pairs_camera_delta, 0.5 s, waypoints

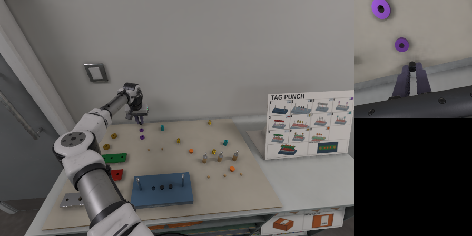R -210 22 838, -1 67 75, -100 3 -4, 12. Base. Head -5 39. Camera 1462, 0 -78 -63

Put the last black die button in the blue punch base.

position x=+47 y=+67 z=-122 rotation rx=+0.2 ry=+25.4 rz=+19.4 grip=-12
